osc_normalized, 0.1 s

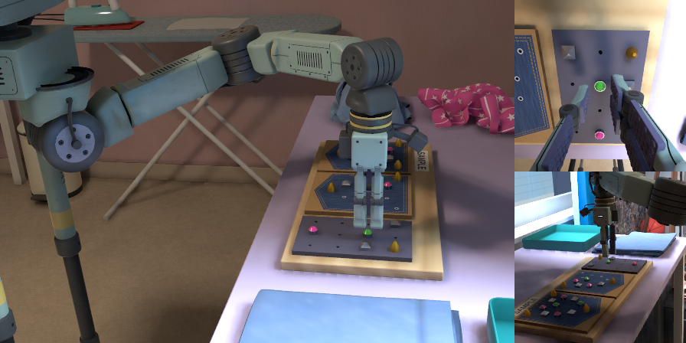R 755 -45 71, 0 0 -100, -3 -100 0, 25. Camera 761 -971 556, -18 90 -40, 98 17 -6

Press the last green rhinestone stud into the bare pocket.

[0.000, 0.000, 0.000, 0.000, 0.000, 0.000, 0.59]
